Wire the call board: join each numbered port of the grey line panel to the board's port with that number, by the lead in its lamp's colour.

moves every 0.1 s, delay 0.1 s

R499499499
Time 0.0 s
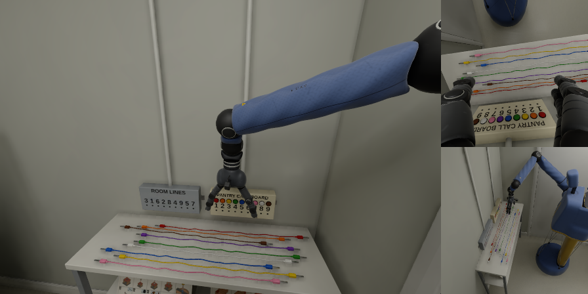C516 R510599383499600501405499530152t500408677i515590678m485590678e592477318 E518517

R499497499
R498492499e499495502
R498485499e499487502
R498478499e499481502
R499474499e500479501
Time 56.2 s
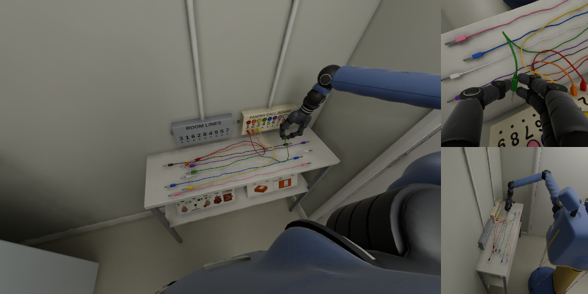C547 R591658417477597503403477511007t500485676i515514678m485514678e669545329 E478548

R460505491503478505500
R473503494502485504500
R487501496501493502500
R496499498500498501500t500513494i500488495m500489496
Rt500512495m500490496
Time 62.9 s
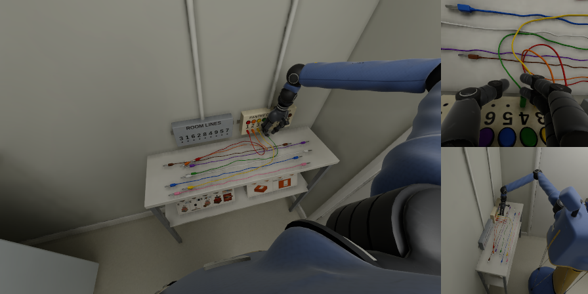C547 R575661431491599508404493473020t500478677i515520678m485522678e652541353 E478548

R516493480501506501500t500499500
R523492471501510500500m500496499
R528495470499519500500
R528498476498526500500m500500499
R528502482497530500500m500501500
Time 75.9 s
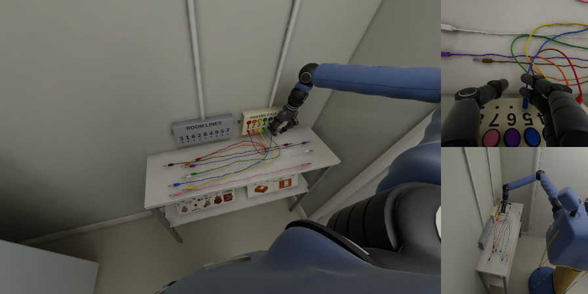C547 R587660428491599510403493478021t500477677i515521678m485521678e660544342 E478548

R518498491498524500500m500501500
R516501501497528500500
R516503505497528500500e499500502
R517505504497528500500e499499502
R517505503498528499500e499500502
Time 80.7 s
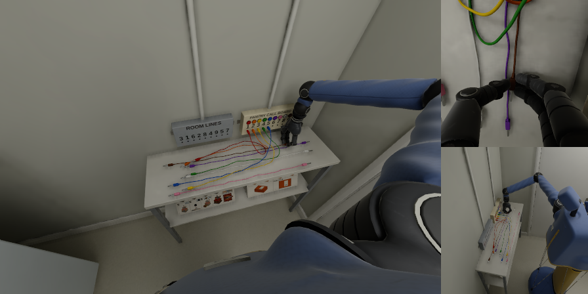C547 R606683429500600500479500598007t500481675i515511678m485510677e656551346 E478548

R501473495501487499500
R500479496501477499500
R501482497500472500500e503494497
R501483497500471499500e502493499
R501483497501471499500
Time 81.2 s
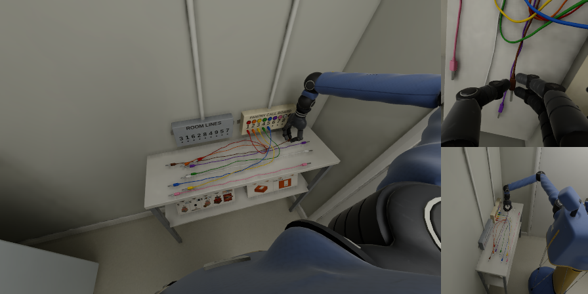C547 R607672428500600502448499585007t500481675i515511678m485510677e660548342 E478548

R502483497501471499500
R502483497500471499500
R502483497500471499500
R501484497500471499500
R502485496501471500500
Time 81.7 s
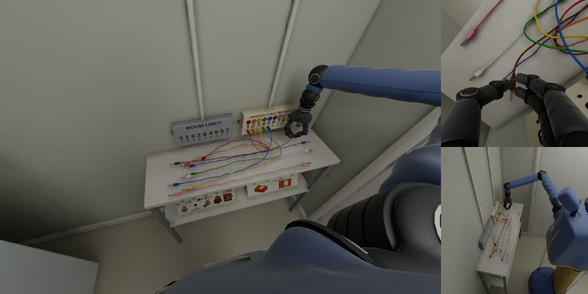C547 R608663427501600504412499547007t500481675i515511678m485510677e662545339 E478548

R504487495501471500500
R508491493501472499500
R509495491501472499500e506499490
R510498491500472499500e506498490
R509499495500477499500
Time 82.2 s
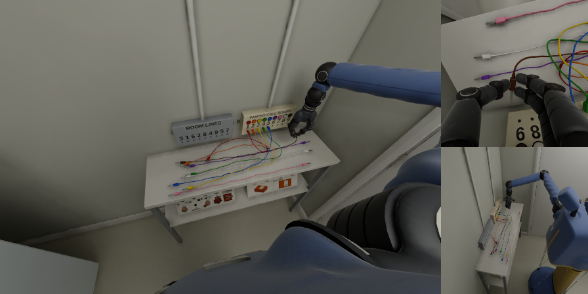C547 R611660424500600506400500496007t500481675i515511678m485510677e666546333 E478548

R506500499500483500500
R502499500500491500500
hold
hold
hold
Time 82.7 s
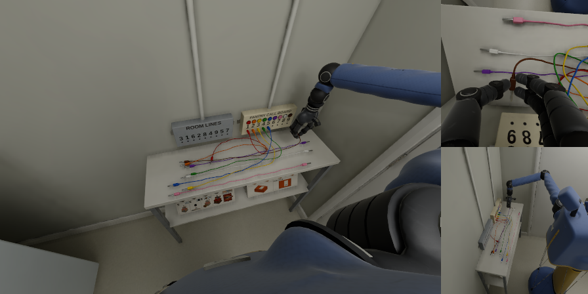C547 R614660424499600505403500475007t500481675i515511678m485510677e667545331 E478548

hold
R496498507
R493499517500499500500
R489499527
R488499531500499500500
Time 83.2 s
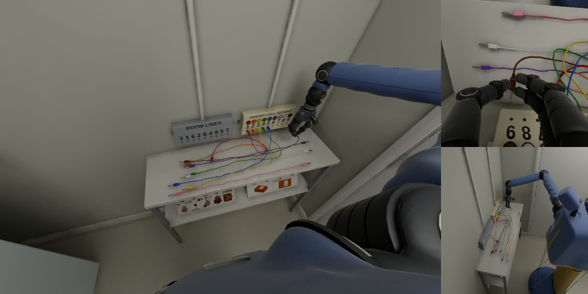C547 R612661429499600505403500475007t500481675i515511678m485510677e665545335 E478548

R489499527
R493498519
R496497512e490497512
R497497509
R497497507
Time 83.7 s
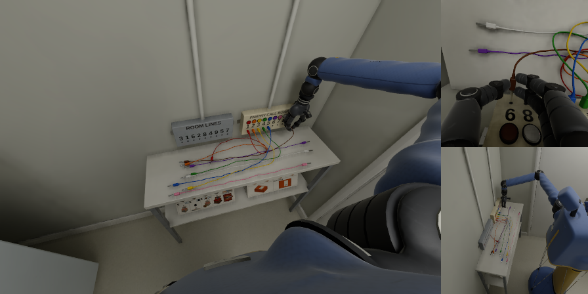C547 R608660441499600505403500474007t500481675i515511678m485510677e657543345 E478548

R497498504
hold
R499498500501500500500
hold
hold
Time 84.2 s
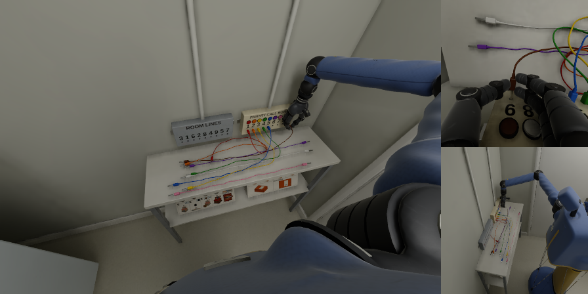C547 R608660443499600505403500474007t500481675i515511678m485510677e655543347 E478548

hold
hold
R500497498
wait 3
R498497502
R497496506
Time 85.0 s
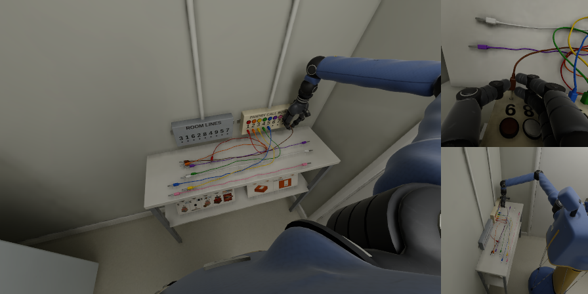C547 R608660443499600505403500474007t500481675i515511678m485510678e656543347 E478548

R496495509
R496495509
hold
R498497503
hold
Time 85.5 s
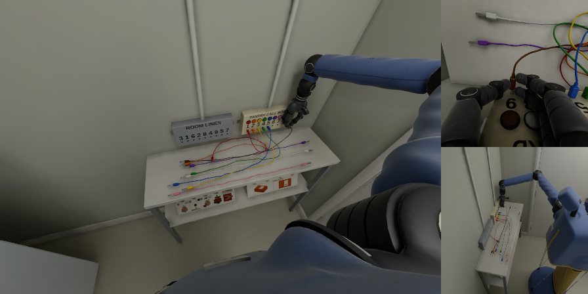C547 R607660446499600505403500474007t500481676i515511678m485510678e653543350 E478548

hold
Rt500513495i500489496m500489495
Rt500504499i500496499m500496499
Rt500499500i500501500m500501500
Rt500498500i500502500m500502500
Rt500497500i500503500m500504500
hold
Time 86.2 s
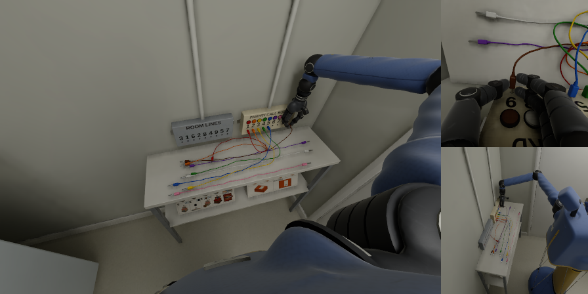C547 R607659447499600505403500474011t500479676i515512678m485511678e653543350 E478548

hold
Rt500502499m500504500
R498496499500500500500t500504499
R499493496m500504501
R501489491m500504501
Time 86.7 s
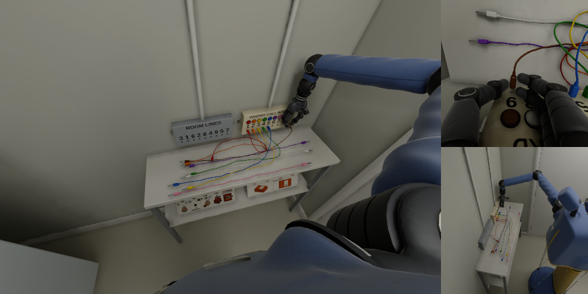C547 R607659447499600505404500474013t500479676i515514678m485513677e653543350 E478548

R509490482501501502500
R516494475503501505500t500500501i500505500m500505500
R522499471504501506500t500499501m500504500
R521503473503501506500t500498501i500505500
R514510485m500501500
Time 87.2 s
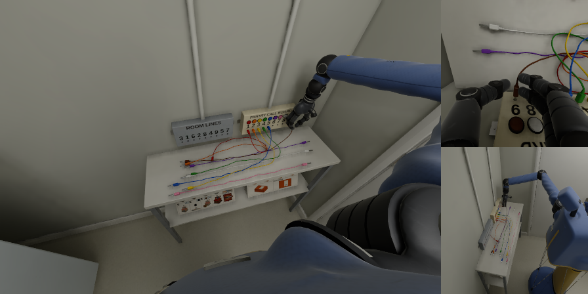C547 R613656438494599509403496475016t500480676i515518678m485519678e664544336 E478548

R506514497
R498509507500500500500
R497502510e492498510
R497497510e493496511
R497495511
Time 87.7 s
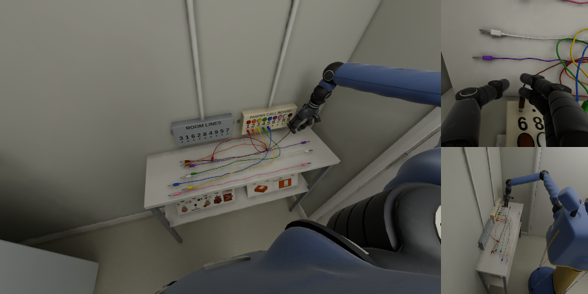C547 R616662436491599509403493475019t500479676i515520678m485520678e666546334 E478548

R496495513
R494495515
R493495517
R494497514m500498500
hold
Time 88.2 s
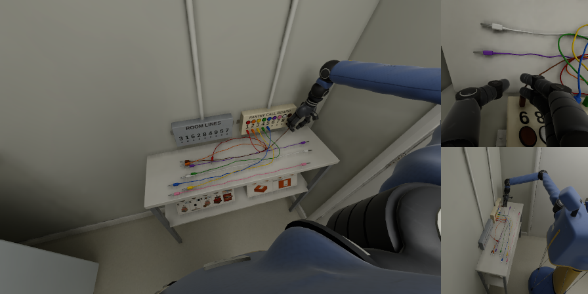C547 R615661441491599508404493474019t500479676i515520678m485521678e662545339 E478548

R496497511
Rm500497500
hold
R496497510t500498500i500501500m500498500
R500495502
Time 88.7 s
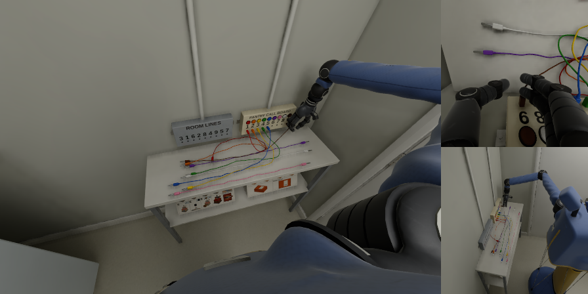C547 R615661441490599508404493473019t500479676i515520678m485521678e662545340 E478548

R505493492502504500500i500501500
R513493482502507500500
R519492477501511500500
R522495481499519500500m500500499
R519499491497527501500m500501500
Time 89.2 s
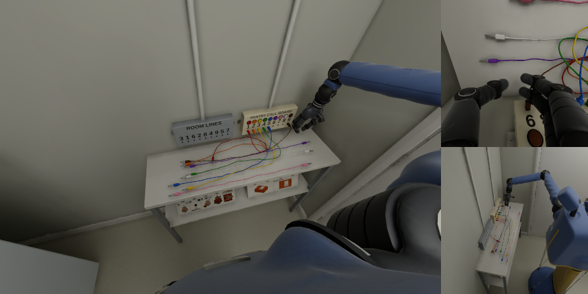C547 R622659433492599510401494484021t500477676i515521678m485520678e668546329 E478548

R517503499497530500500
R517505503497530500500
R517506503497530500500
R517508501497530499500
R515509500497530499500e494499510
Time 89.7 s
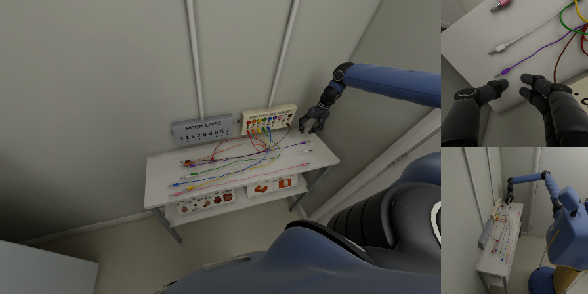C547 R632662434496600508408493538022t500477676i515521678m485521678e669547329 E478548

R513510500497530500500e493499511
R510513501497530500500e492501514
R509516501497530499500e490504515
R507516501497529499500e489504515
R507516500497528500500
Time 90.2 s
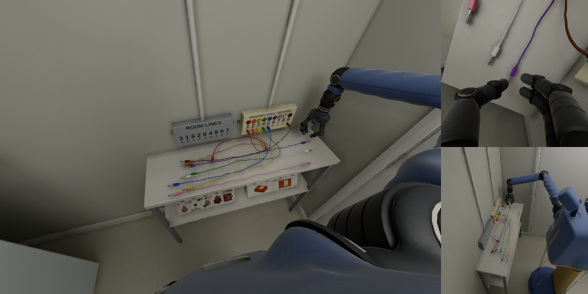C547 R638670435499600503441497581022t500477676i515521678m485521678e666547334 E478548

R505514500498524500500
R503510499499517499500
R502504498500509499500
R500499498500503500500
hold
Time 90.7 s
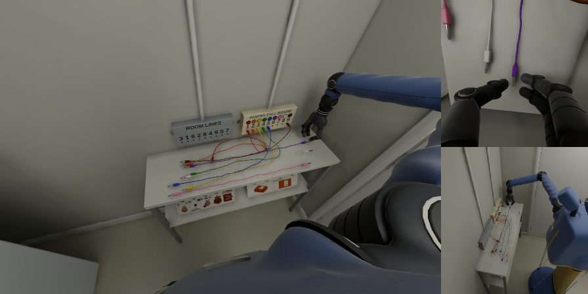C547 R640676435500600500469500595022t500477676i515521678m485521678e663549337 E478548

hold
R494505497500501500500t500502500i500498500m500498500
R490511496500503500500t500504499i500496499m500496499
R489515495t500502500i500498500m500499500
R491514496500502500500t500505499i500496499m500496499
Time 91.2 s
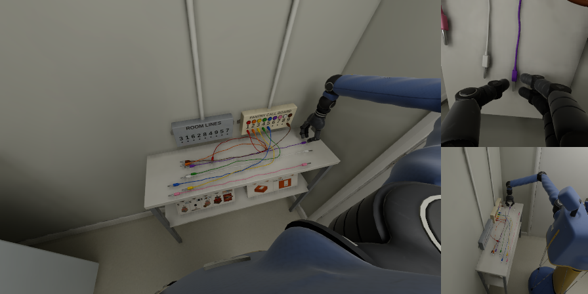C547 R638680434500600500472500596017t500479676i515519678m485519678e662549338 E478548

R495513497t500500501i500501500m500501500
R498512498
R499509499
R499505499t500499500
hold
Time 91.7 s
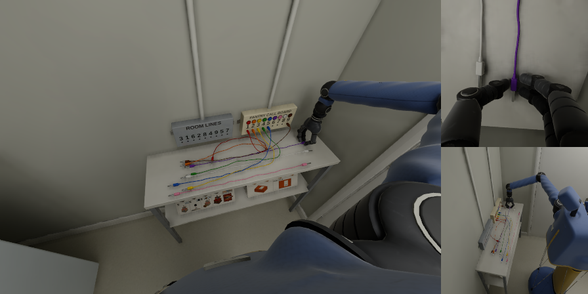C547 R636686434500600500473500596017t500480677i515519678m485519678e661551340 E478548

R500502498t500499500
hold
Rm500500501
Rt500503501i500497501m500497501
Ri500496501m500496501
Rt500504500i500496500m500495500
Rt500506500i500494500m500494500
Ri500494500m500495500
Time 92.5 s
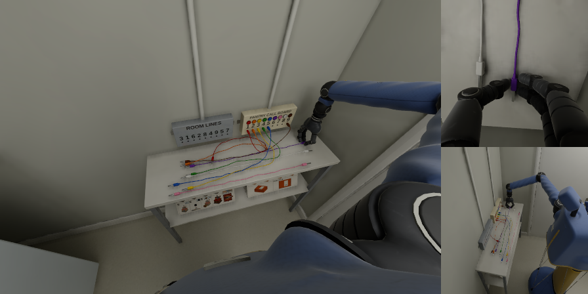C547 R637686434500600500473500596012t500481677i515516678m485516678e661552341 E478548

Rt500501500i500499500m500499500
Rt500508496i500495497m500495497
Rt500516493i500490495m500489495
R500501498t500521490i500485493m500485493
R500495497
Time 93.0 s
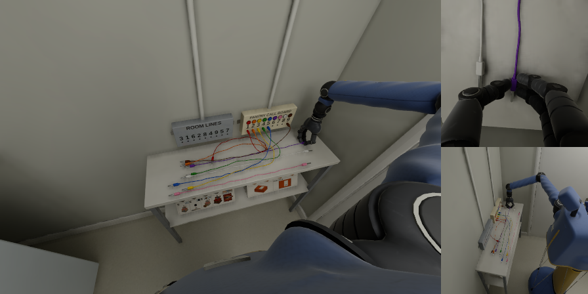C547 R636686434500600499473501596007t500483676i515513678m485513678e661552341 E478548

R500486496
R498476495t500516493i500487495m500488495
R496469494501498500500t500513495i500490496m500490496e506492493
R490466494502488502500e507491491
R485466495503478504500t500514494i500489496
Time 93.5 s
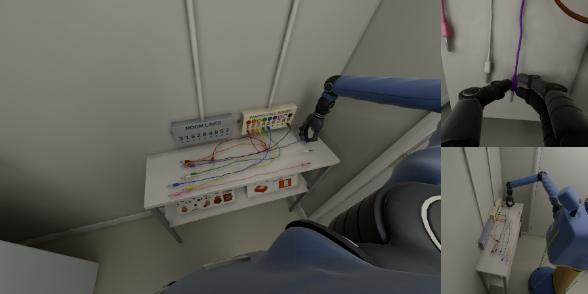C547 R635677432500600501470499595007t500484676i515513678m485513677e663549337 E478548

R480467495503473504500t500516493i500488495m500488495
R478469494503472505500t500518492i500486494m500487494
R476473494504472505500t500519492i500485494m500486494
R475477492504473505500
R472482490503473505500
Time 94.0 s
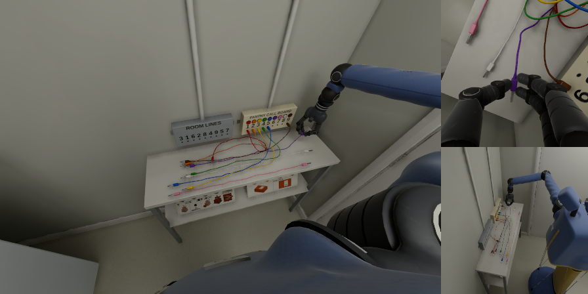C547 R624662430490599506429489570007t500484676i515513678m485513677e669547329 E478548

R470487489503472505500
R468494487503472505500
R467498486503473505500
R466501485504473505500
R466502484504473506500
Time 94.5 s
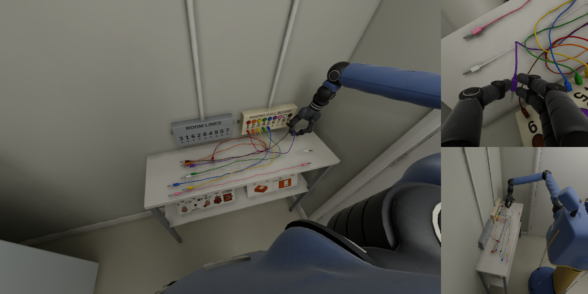C547 R608658424480598504406480526007t500484676i515513678m485513677e670547327 E478548

R466503485504473506500
R466503487503473505500e494499511
R470503491503478504500e493497512
R478502495502484503500
R489500496501492502500
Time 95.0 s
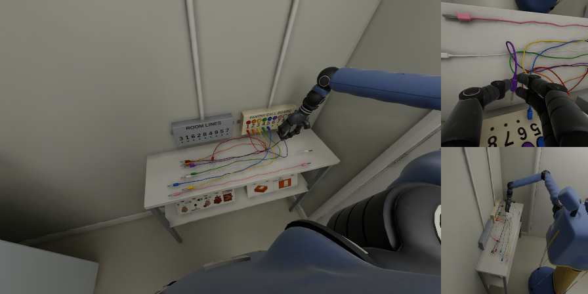C547 R591660418472596499406472481007t500484676i515513678m485513677e668546330 E478548

Rt500513494i500489495m500490496
R500498498t500512495i500489496
hold
Rt500513495
hold
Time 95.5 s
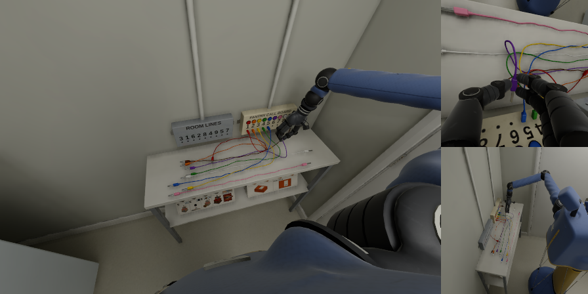C547 R589661418470595498407471477007t500484676i515514678m485513677e667546331 E478548

hold
R499499499
hold
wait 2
R497498507500498500500
R495497517500496500500
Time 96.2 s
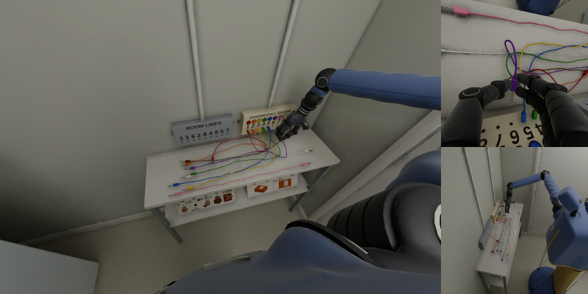C547 R589661418470595498407471477007t500484676i515514678m485513677e667546331 E478548

R492497527500494500500
R492498531500493500500
R492498527t500514494i500488495
R494498519t500513495i500489496m500491497
R496497512
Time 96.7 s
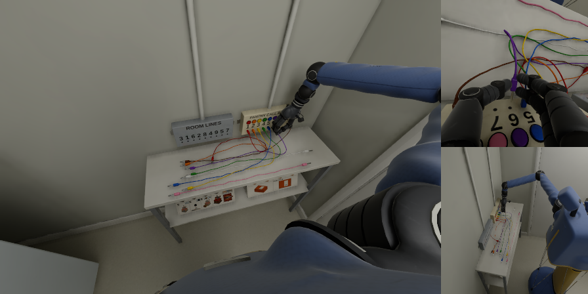C547 R586661432470595495410470468007t500484676i515514678m485513677e659545343 E478548

R497497508i500489495
R497497506m500490496
R497498505
hold
Rt500514494i500488495m500490496
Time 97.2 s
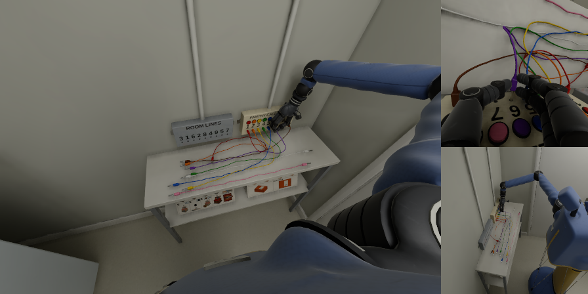C547 R585660437470595495410470469007t500483676i515514678m485512678e655545347 E478548

Rt500516493i500487494m500489495
Rt500518492i500485494m500487495
R499498499t500519491m500486494
R498497502
R497497505i500485493
R497497507
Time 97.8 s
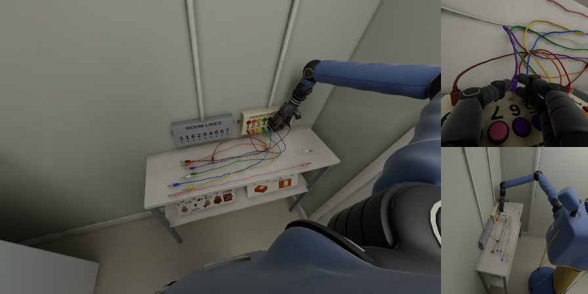C547 R585660437471595495410471469006t500484676i515514678m485512678e655545348 E478548

R497497507e492496509
R497496505
hold
hold
Rt500514494i500488496m500490496
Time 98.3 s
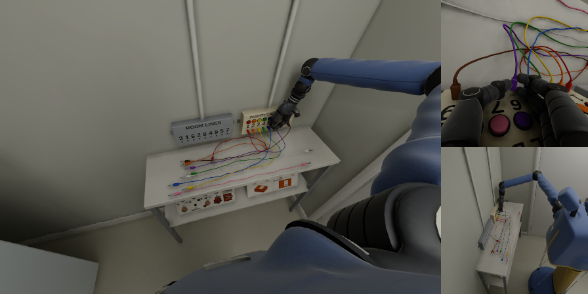C547 R584660440471595495410471469006t500484676i515513677m485512678e653544350 E478548

Rt500505499i500496499m500496499
Rt500499500i500501500m500501500
R498497500t500498500i500502500m500502500
Rt500497499i500503499m500503499
Rt500498499i500503499m500504499
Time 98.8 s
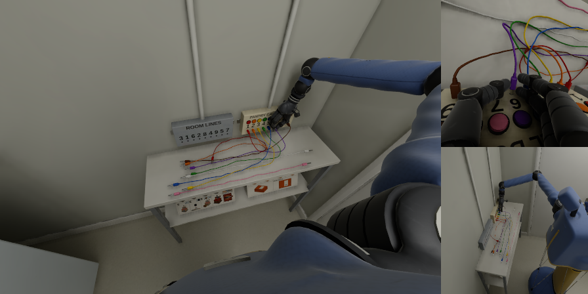C547 R584659440471595495410471469012t500480677i515515678m485514678e653543350 E478548

Rm500503500
Ri500502500
R500497498
R502494495
R505491491500500499500
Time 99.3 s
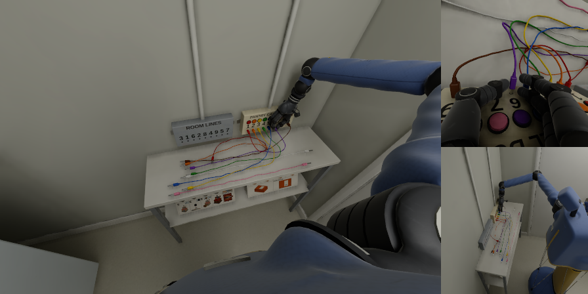C547 R584659440470595495410471469016t500479676i515518677m485517678e653543350 E478548

R508491483503502495500m500503500
R511493476506505490500i500501501
R513497473509506487500
R511500475509506487500t500500501i500501501
R508508484506504491500
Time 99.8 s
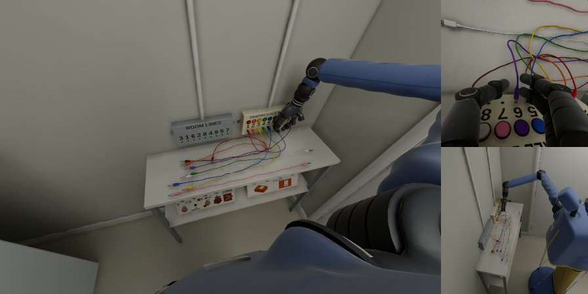C547 R590657431485599506405487473018t500479676i515519678m485520678e660543341 E478548

R505514495502502496500
R501511505
R498503510
R497498511m500500501
R497497511
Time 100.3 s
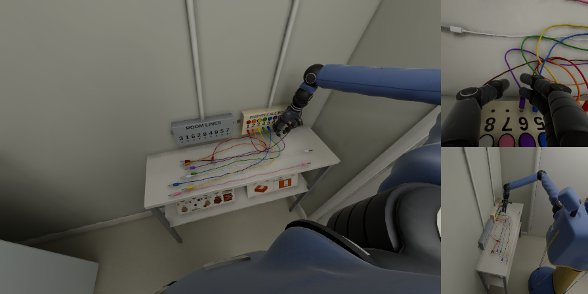C547 R592661430490599509403493475019t500479677i515520678m485520677e661545340 E478548

R496496512
R494496515
R493496518
R494498514m500498500e492496509
R496497513
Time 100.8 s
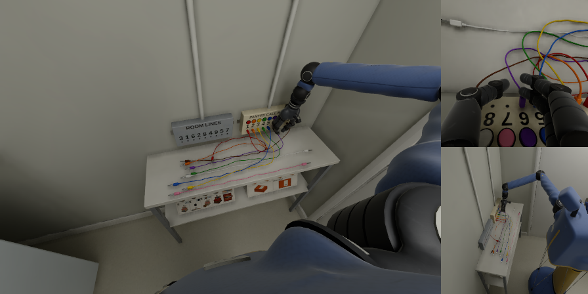C547 R591661434491599508404493474019t500479677i515520678m485520678e658544345 E478548

hold
hold
hold
R500496503t500498500i500502500m500500501
R504493493
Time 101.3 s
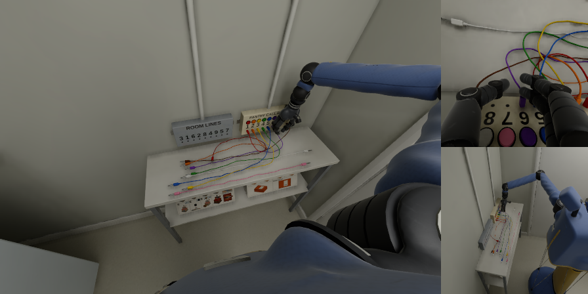C547 R591661435490599508404493473019t500479677i515520678m485521678e657544346 E478548

R511492480501505500500m500499500
R517491468501507500500m500498499
R523492462499515500500
R525493463498524500500m500500499
R525496467497528500500
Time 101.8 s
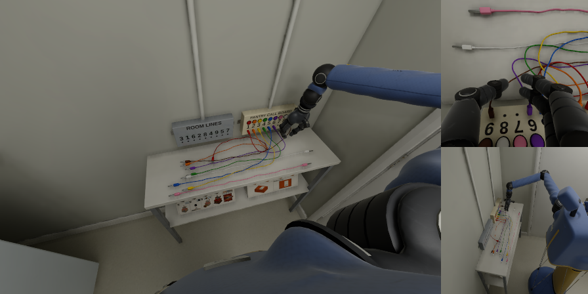C547 R599658421492599510401493489022t500477677i515522678m485521679e667545331 E478548

R525498469497528500500
R525498470497528500500
R525498469497528500500
R525498469497528500500
R525499470496528500500
